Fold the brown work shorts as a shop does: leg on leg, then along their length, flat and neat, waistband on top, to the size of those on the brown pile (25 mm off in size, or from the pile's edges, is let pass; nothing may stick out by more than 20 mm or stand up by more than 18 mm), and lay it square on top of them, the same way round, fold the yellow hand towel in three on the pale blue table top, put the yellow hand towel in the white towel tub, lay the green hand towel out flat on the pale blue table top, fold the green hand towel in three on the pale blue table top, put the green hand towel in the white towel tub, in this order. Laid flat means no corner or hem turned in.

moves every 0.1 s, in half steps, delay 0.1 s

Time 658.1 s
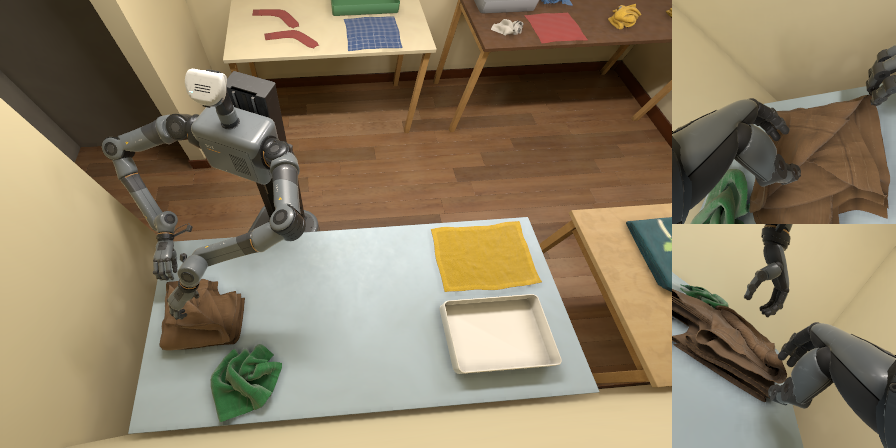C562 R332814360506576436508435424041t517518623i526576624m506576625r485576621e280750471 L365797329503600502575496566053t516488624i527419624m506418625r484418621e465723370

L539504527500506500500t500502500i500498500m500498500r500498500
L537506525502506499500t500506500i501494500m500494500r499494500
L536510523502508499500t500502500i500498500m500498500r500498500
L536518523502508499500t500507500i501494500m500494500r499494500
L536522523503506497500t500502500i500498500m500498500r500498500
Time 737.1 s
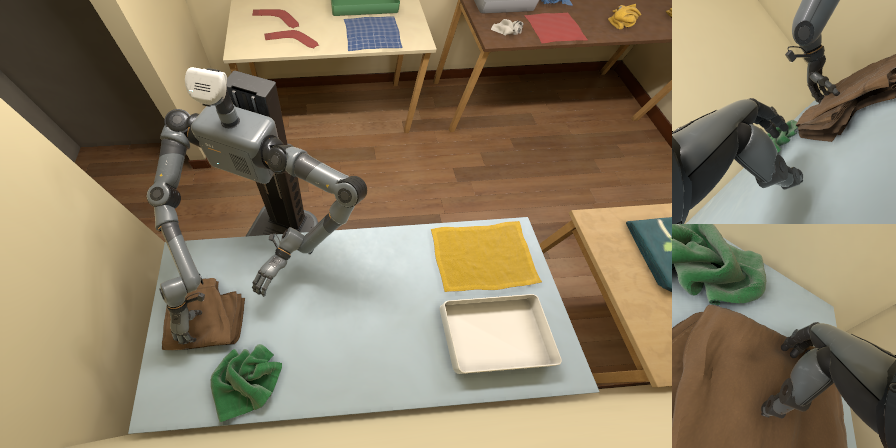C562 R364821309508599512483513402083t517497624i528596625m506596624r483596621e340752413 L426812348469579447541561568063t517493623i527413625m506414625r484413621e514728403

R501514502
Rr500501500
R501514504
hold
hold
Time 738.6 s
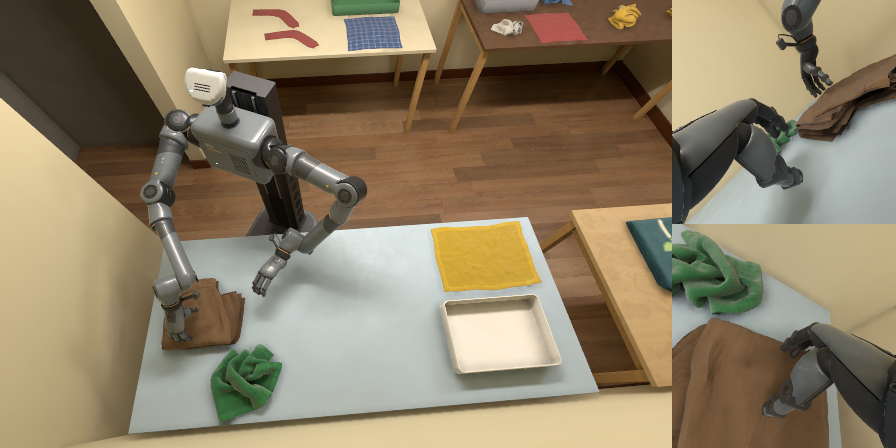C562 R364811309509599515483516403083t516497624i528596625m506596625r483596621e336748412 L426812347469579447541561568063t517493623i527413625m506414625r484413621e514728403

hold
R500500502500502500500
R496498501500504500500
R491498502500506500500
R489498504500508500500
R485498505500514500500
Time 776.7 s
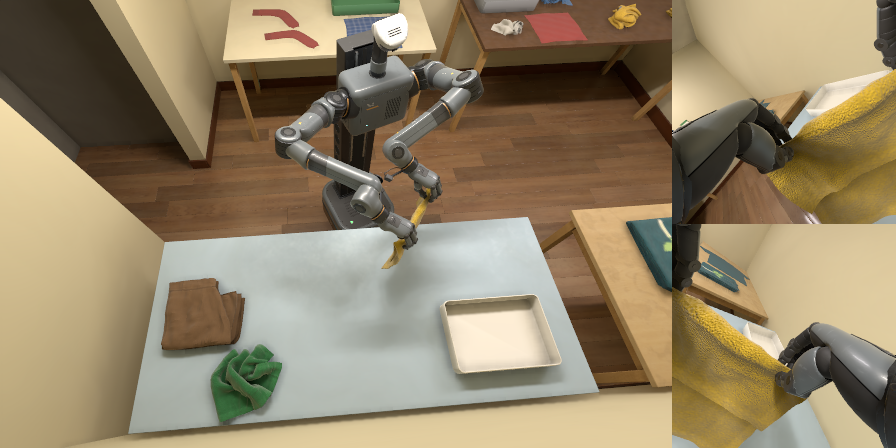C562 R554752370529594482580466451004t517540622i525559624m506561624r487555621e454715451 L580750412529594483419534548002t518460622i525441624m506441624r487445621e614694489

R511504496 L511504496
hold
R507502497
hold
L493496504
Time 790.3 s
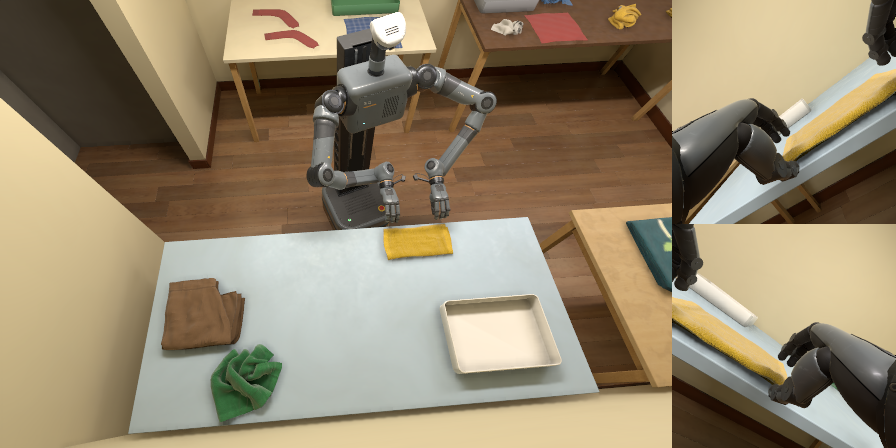C562 R566819428506576436506435424041t517518624i526576625m506576624r485576621e485763446 L614818432505576435494565576041t516482623i526424625m506424625r485424621e664751536

R499496494502500500500t500499500i500501500m500501500r500501500 L499496494502500500500t500501500i500499500m500499500r500499500e500492492
R501490488506500499500t500497500i500502500m500502500r500503500 L501490488506500499500t500503500i500497500m500497500r500497500
R503482476510500500500t500497500i500503500m500503500 L502482476510500500500
R504474466514500501500m500502500 L502472464514498501500
R505466452520500503500t500495500i501505500m500505500r500505500e479454485 L501464451520498503500t500505500i500495500m500495500r500495500
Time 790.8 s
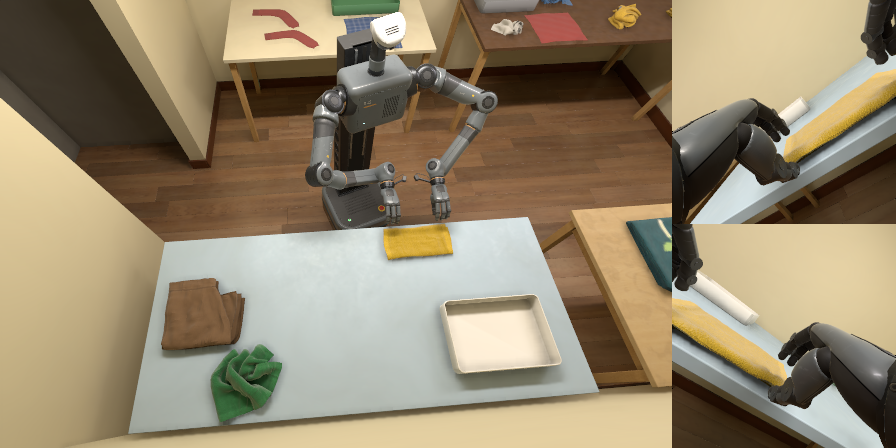C562 R566816424505580440506440420046t517516624i526578625m506578625r485578621e482759444 L615815428505580440494560579046t516485623i526422625m506422625r485422621e664748533

R507462444524500503500t500498500i500502500m500502500r500502500 L501460443524500502500t500502500i500498500m500498500r500498500
R510468441528500502500t500493500i501507500m500506500r499507500 L500466438526500502500t500507500i501493500m500493500r499493500e489452448
R511478443531498501500t500498500i500502500m500502500r500502500 L499478440530500503500t500502500i500498500m500498500r500498500e483450441
R511488445531498501500t500493500i501506500m500506500r499506500 L499488442532500505500t501507500i501494500m500494500r499494500e476450435
R511496445531500499500t500498500i500502500m500502500r500502500 L500494445532500505500t501502500i500499500m500498500r500498500e471448438
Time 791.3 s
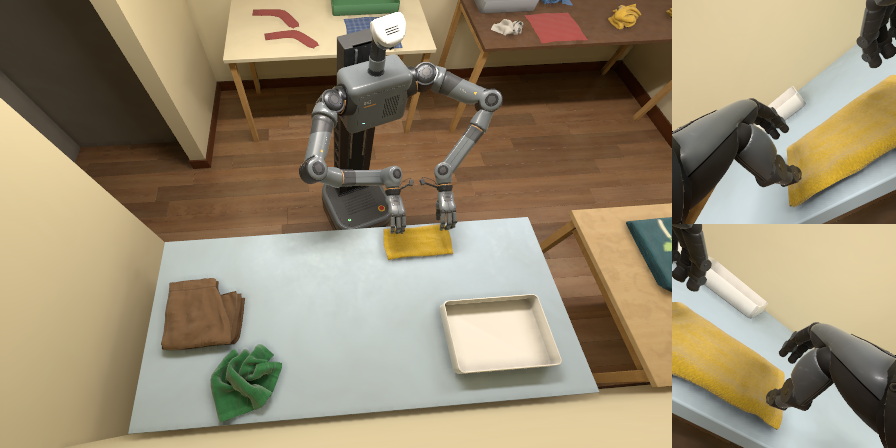C562 R569809410503592462508462408057t517510624i527584625m506584625r484584621e478748442 L614808413503592462493538592058t516490624i527416625m506416625r484416621e661736519

R513498445531500499500t500493500i501507500m500507500r499507500e499488498 L498496446530500505500t500507500i501494500m500493500r499493500e464448434
R514498450531498499500t500498500i500502500m500502500r500502500e510482494 L496498446530498505500t500502500i500498500m500498500r500498500
R515502452531498499500t500493500i501507500m500507500r499507500e512476493 L495500450532498505500t500507500i501493500m500494500r499494500
R515500454529500499500t500497500i500502500m500503500r500502500 L497500452531500507500t500502500i500498500m500498500r500498500
R511502460531500499500t500492500i501507500m500507500r499507500 L498502456529500507500t500507500i501493500m500493500r499493500
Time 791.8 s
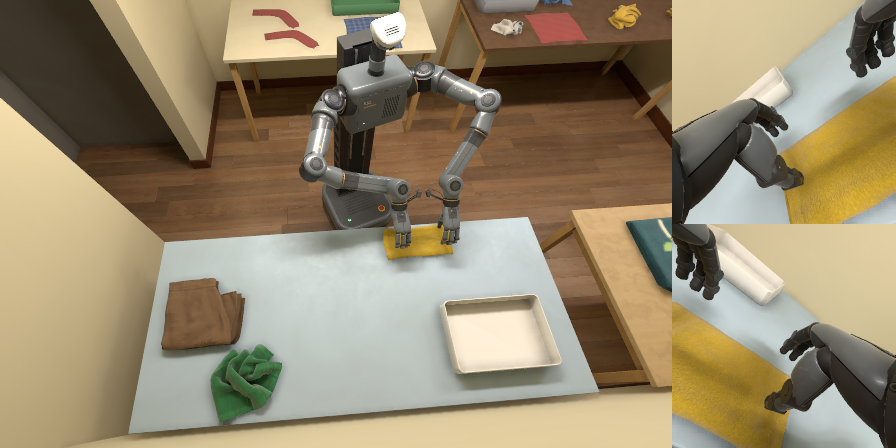C562 R572809396504600491508491401073t516502624i528592625m506592625r483592621e481743440 L613808400498600491492509599072t517498624i528409625m506409625r483409621e647721500

R511502463531498499500t500497500i500503500m500503500r500503500 L499502461530498505500t500503500i500497500m500497500r500497500e427476442
R509506471531498499500t500493500i501507500m500507500r499507500 L499502469530498503500t500507500i501493500m500493500r499493500
R507508477529500500500t501497500i500503500m500504500r500503500 L497510479530500505500t500503500i500497500m500497500r500497500
R506522485520500501500t501495499i500505500m500505500r500505500 L497524487521502505500t500506500i500495500m500494500r500495500
R502538492512500501500m500503500 L499542494514502503500
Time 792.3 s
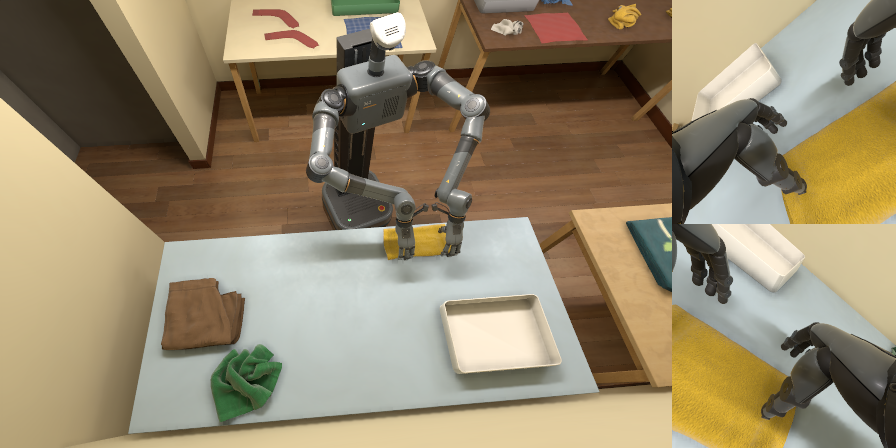C562 R575811389504598519509519402088t517495624i528599625m506599625r483599621e488743439 L613810392493598518493482598087t517505624i528401625m506402625r483401621e632723488

R500550498506500499500e512518503 L500550498508500500500r500497500
R499552498504500499500e512516503 L500552500504500499500
R499540498 L500540500
R500524500 L500526500500500500500
R501512502 L502512500
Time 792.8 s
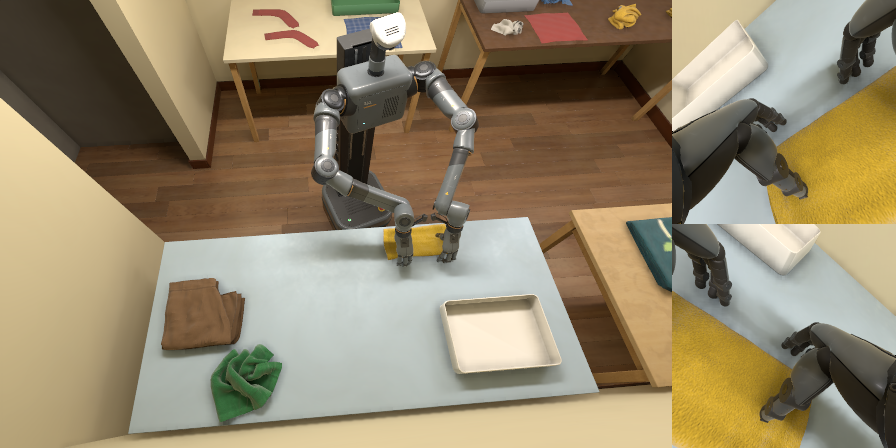C562 R575823388504597525510524403094t517492623i529602625m506602625r483601621e491747439 L613822391492597523494476597094t516508623i529399625m506398625r482398621e627733486

hold
hold
hold
hold
R500498502 L500498502
R499498506 L499498506
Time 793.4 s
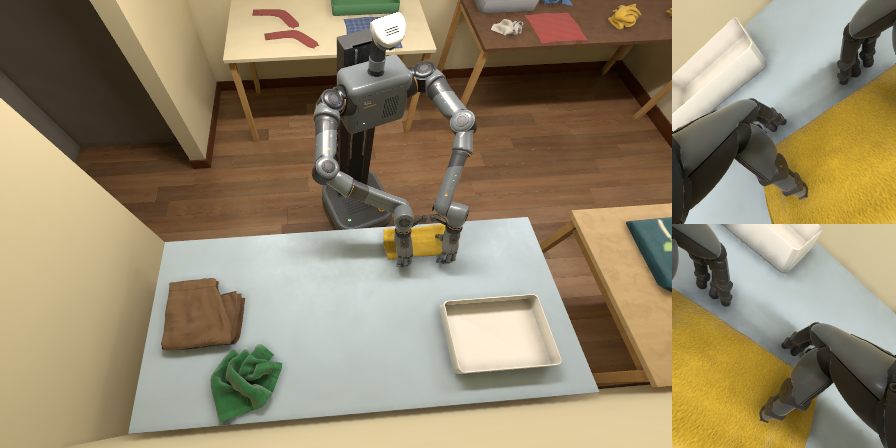C562 R575824389504597525509524403094t517492623i529602625m506602625r483601621e491747439 L613823392492597523493476597094t516509623i529399625m506398625r482398621e628733486

R497500514 L499498512
R497500520 L498500518e511478505
R498500524 L497498524
R498498526 L496498528502500500500
R498498526 L498498526
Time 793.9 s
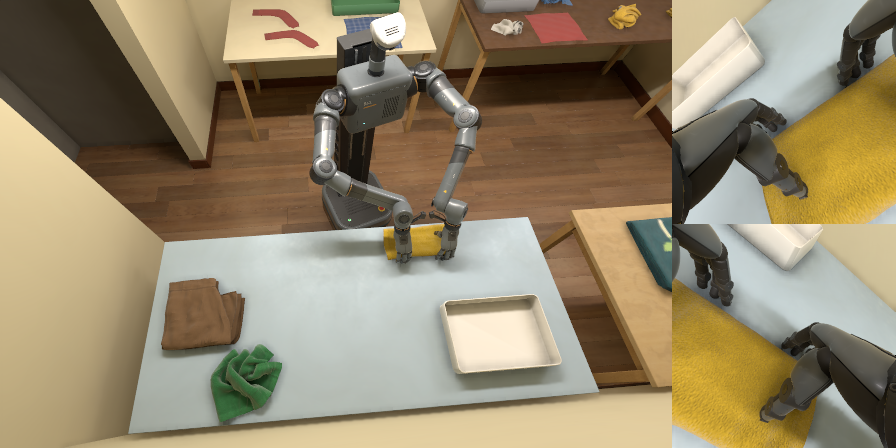C562 R574824394504597524509524403094t517492623i529602625m506602625r483601621e488747440 L612823397492597524493476597094t516509623i529399625m506398625r482398621e631728488

R498500526 L498500528
R498502528 L498500528
R498500528 L498500528
R496500526 L498500526
R496500526 L498498526
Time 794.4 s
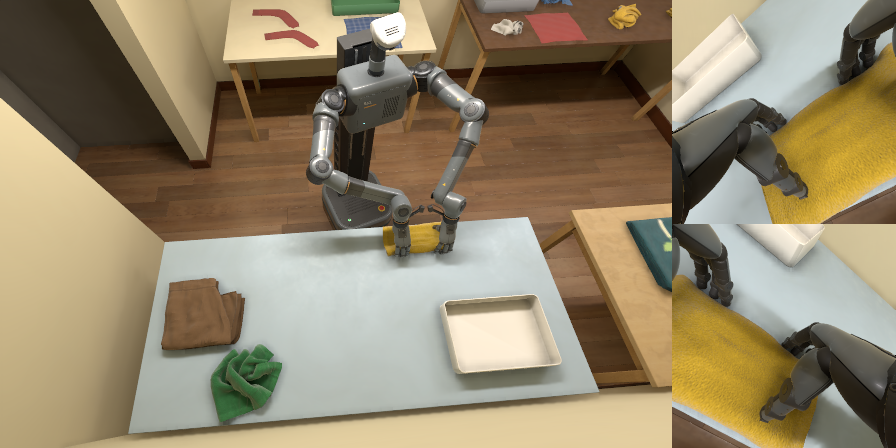C562 R574824401504597524509524403094t517492623i529602625m506602625r483601621e484748440 L612823404492597524493476597094t516509623i529399625m506398625r482398621e636723491

R498500524 L496500526e508480508
R499500522 L497500522e505482505
R498500516501500502500 L499500514
R498500508 L500500510
hold
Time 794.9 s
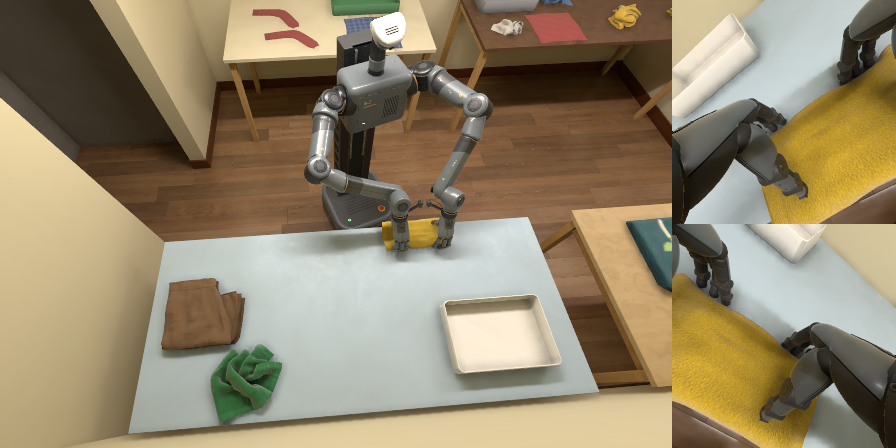C562 R573824406503597525509524403094t517492623i529602625m506602625r483601621e483748440 L611822409492597524493476597094t516509623i529399625m506398625r482398621e638719492

R500500502
hold
hold
R501500504 L499500504
R500500508 L498500508
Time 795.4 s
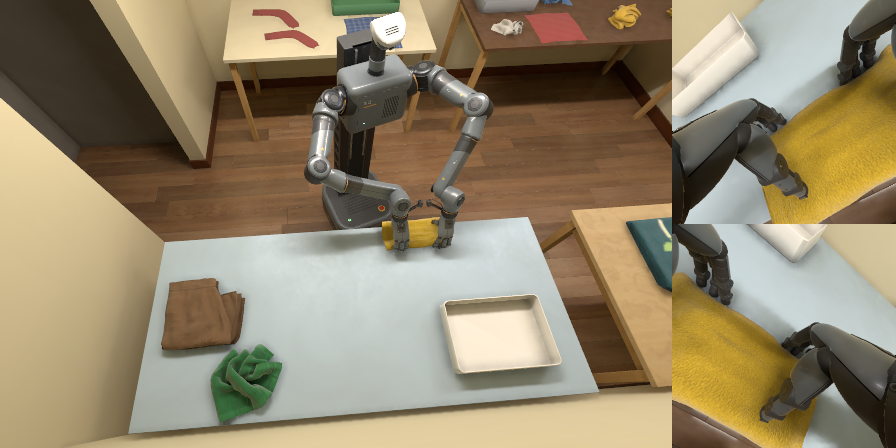C562 R573824406503597525509524403094t517492623i529602625m506602625r483601621e483748441 L611823409492597524493475597094t516509623i529399625m506398625r482398621e638719493

R499500512 L499500512
R499500514499500498500 L499500514
R501500515 L499500514
R500500510 L500500510
R501500506 L499500506
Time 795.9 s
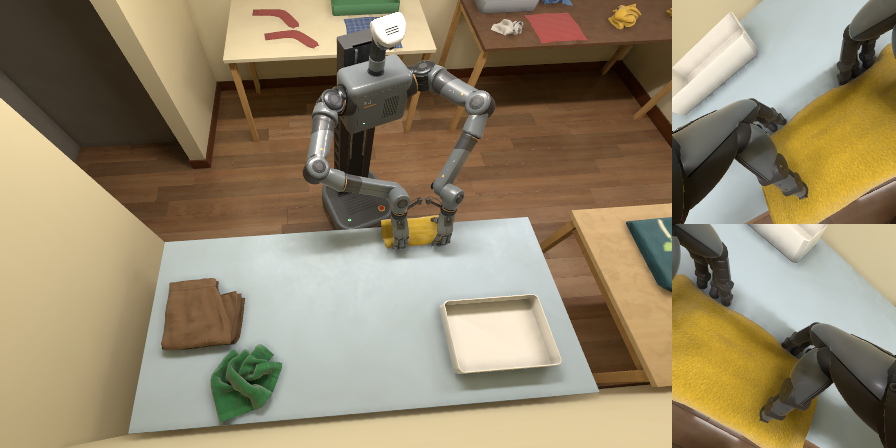C562 R573824410504597524509524403094t517492623i529602625m506602625r483601621e482748441 L611823413492597524493476597094t516509623i529399625m506398625r482398621e639717494

hold
hold
R500494498 L500496498
R501488494 L501490494500502500500
R500480490 L500480490
R500472490t500503501i500497500m500498500r500498500e503482495 L500470490498500501500t500497501i500502500m500502500r500502500
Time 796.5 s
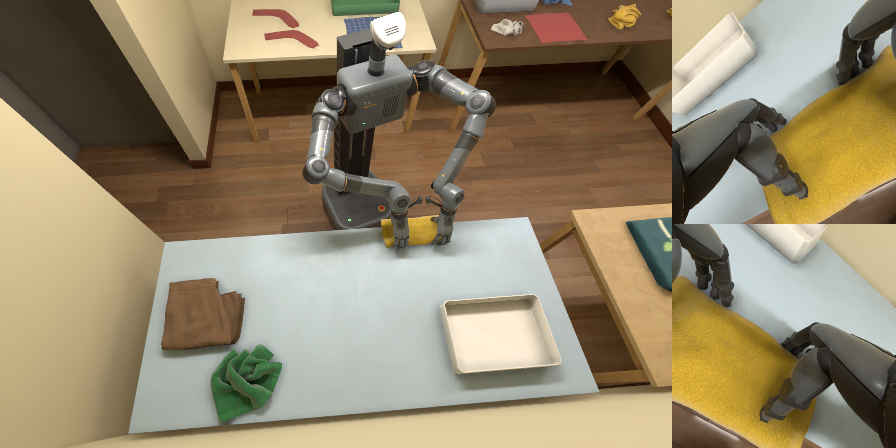C562 R573822409504597524510524403094t517492623i529602625m506602625r483601621e482747441 L611821412492597524494475597094t516509623i529399625m506398625r482398621e639717494

R500456500496500501500t500506501i500498500m500499500r500495500e497476495 L500456500492500500500t500494501m500501500r501506500
R500444510488500499500t500510502i500497501m500498500e488474497 L499444512486500499500t500490502i500503501m500502500
R498448524482500500500t500503500i500497500m500496500r500497500 L500450525482498498500t500496500i500503500m500504500r500503500
R497462532478500499500t500501500i500498500m500499500r500497500 L498466534478498497500t500498500i500503500m500505500r500503500
R496482534473502500500t500504500i500497500m500498500 L500484537476500497500t500500499i500502499m500505500
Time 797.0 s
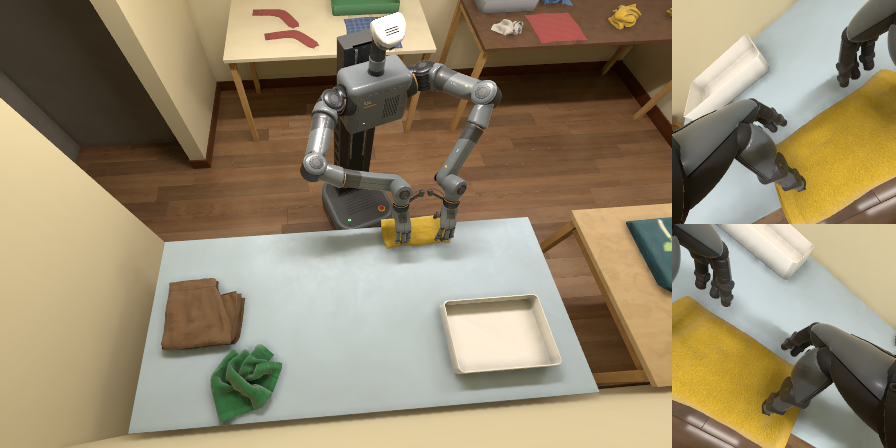C562 R573810411505599514509514401082t517499624i528597626m506598625r483597621e479742440 L611809414494599512493487599082t517501624i528403626m506402625r483404621e646709503

R494496534473502502500t500502499i500499499m500496500r500496500 L500496535474500496500t500498499i500502499m500505500r500504500
R494498534473500502500i500497499m500495500 L502502537472500496500i500503500m500504500e549542553
R492500535471500501500t500502499i500497499m500495500r500496500 L504502538472500496500t500499500i500501500m500501500r500504500e547546556
R489500537471502501500i500495500m500495500 L504502538472500496500t500493501i500505501m500503500e539550552
R491500537471502500500t500505501i500497501m500499500r500496500 L504502538472498496500t500496500i500504500m500505500r500504500
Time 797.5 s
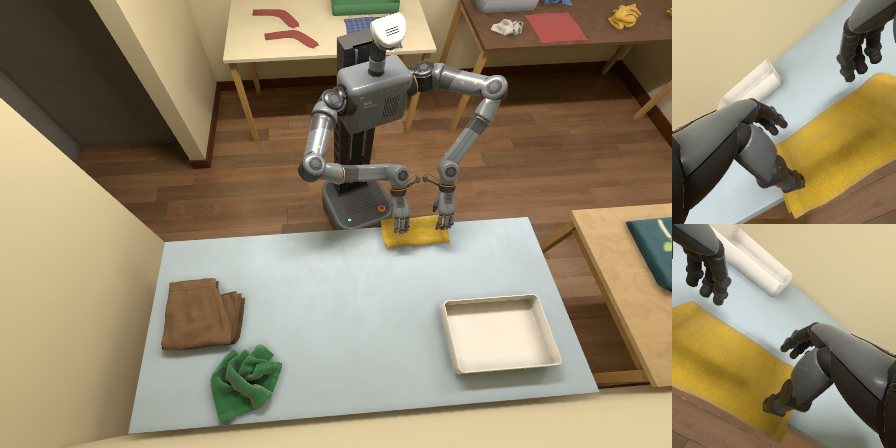C562 R571809419504599487508487401074t517502623i528593624m506593625r483591621e479745441 L611807423498599487493513599075t517499624i528406625m506407625r483409621e660720518

R491502537471500500500t499503500i500497500m500498500r500498500 L504504538472498496500i500504500
R492502535471500501500t499501500i500499500m500499500r500496500 L504506538472500496500t500498500i500502500m500504500r500503500
R494502536473500502500t500504500i500498500e527518500 L502506537471500493500t500498500i500503500
R496504534473502502500t500501500i500498500m500498500r500498500e531518499 L500506537471498493500t500496500i500501500
R496510534471502500500t500502500i500499500m500499500e533524501 L500512535472498496500t500499500
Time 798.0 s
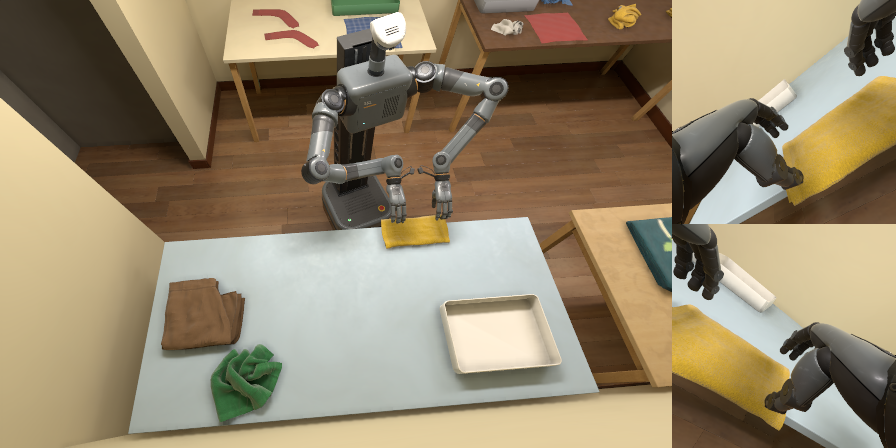C562 R569808428504592461508461408066t517507624i527589625m506590625r484586621e484751441 L612807432503592460493540591064t517493624i527412625m506413625r484413621e665731530

R497518532472500498500t500507500i500495500m500497500 L498520534472500498500t500499500i500500499m500501500
R497528532472500498500t500499500i500499500m500500499 L498532534472502498500t500501500i500502500
R499536533471500500500t500505500i500496500m500498500 L499538533472500498500
R499542531472500498500t500497500i500501500m500498500e515574532 L499544533472500498500i500501500e496548501
R500544529474500498500e487604555 L497546530474500498500
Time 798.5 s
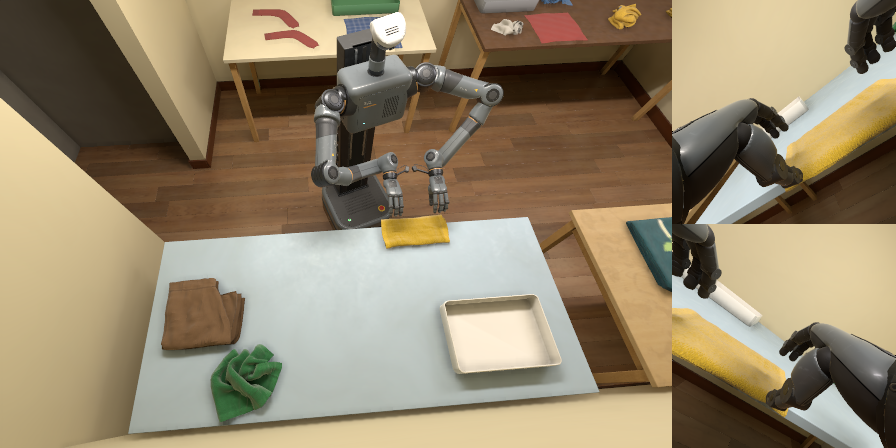C562 R569814437505578437507437423059t517511624i527585625m506588624r484586621e492764445 L611813440505577437494563577062t517492624i527414625m506414625r484413621e666743535

R496544526478500499500i500501500e483594558 L496544526478502499500
R495540521480500497500t500498500e491566547 L497540522480502497500
R498532518484500498500e496546536 L498534518484500498500
R499526514488500499500e498534528 L499526514488500499500
R500518508492500500500e497524522 L500518510
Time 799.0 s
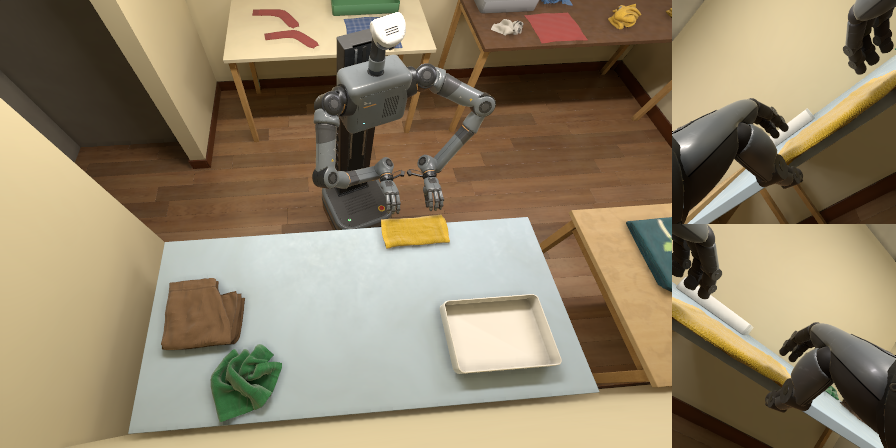C562 R568824442506564424505424436062t517508624i527586625m506587624r484586621e490782457 L611823446505564423495577563062t517492624i527414625m506414625r484413621e663754534

R499510504494498499500e494514515 L499510506496500499500
hold
R498500501500500500500 L500502500
R500500500
hold
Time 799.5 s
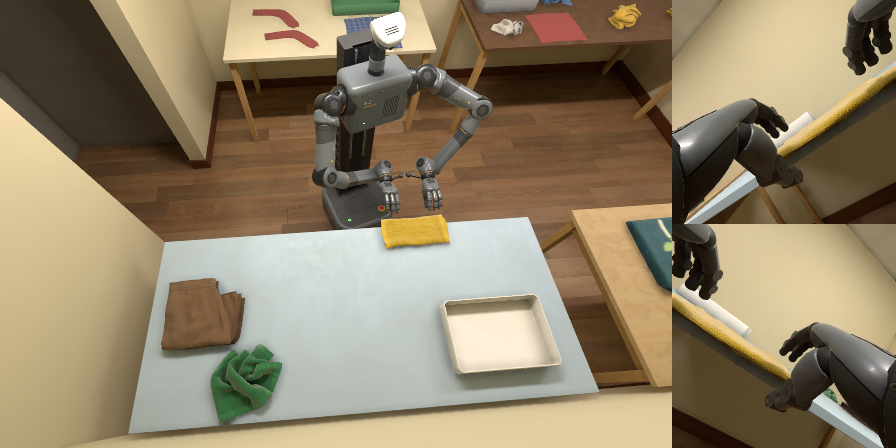C562 R568826443507562422505421439062t517508624i527586625m506586624r484586621e489783459 L611825447506561421496579561062t517492624i527414625m506414625r484413621e662756533

hold
R501498494502500499500 L501496494502500500500
R501496488504500499500e487502503 L501494486506500501500t500501500m500499500
R502494476509500498500e476504507 L502492476509500504500
R504494466513500497500t500499500i500501500m500501500r500501500e470504507 L501492467511498505500i500499500
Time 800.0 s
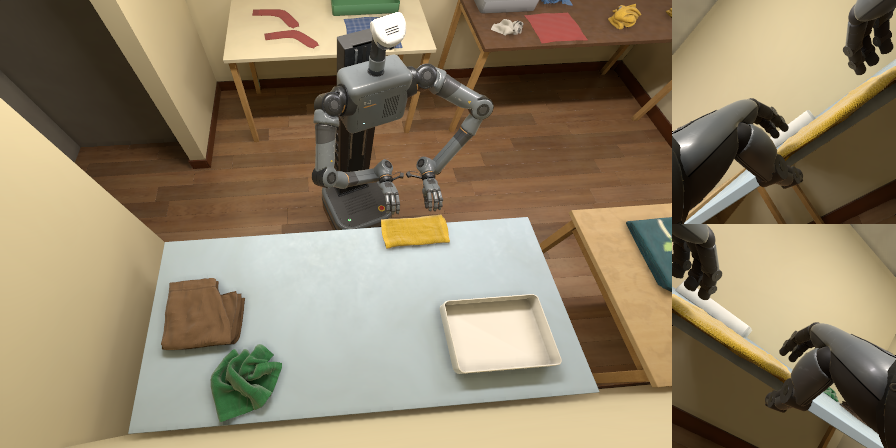C562 R568826442507564423505423436062t517508624i527586625m506586624r484586621e486784460 L611825445505564423495577563062t517493624i527414625m506414625r484413621e663754533

R503494460517500498500e470502507 L501492461513498505500
R503494460517500498500e470500505 L501492459517500506500
R503496462517500498500e477496501 L503492460518500504500
R502498464517500498500 L502496464518500504500
R504500466516498500500 L502502466518500504500
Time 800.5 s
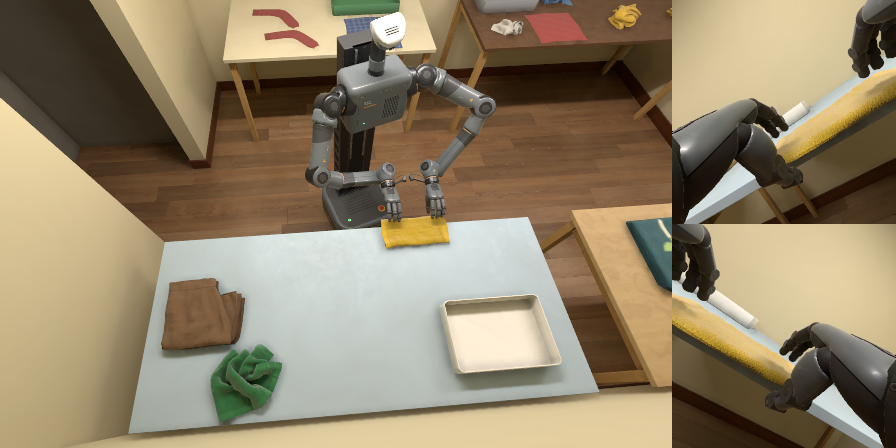C562 R569825431508575434503434425064t517507624i527587625m506587624r484587621e480783461 L611823435503574433491567574063t517493624i527413625m506413625r484413621e663750529

R502504466516498500500 L504504466518500502500
R501508469516500502500 L505506470516500502500
R502508476514500501500 L504508474514500501500
R502506484510500500500 L502508484510500500500
R500504492506500499500 L500504490506500499500
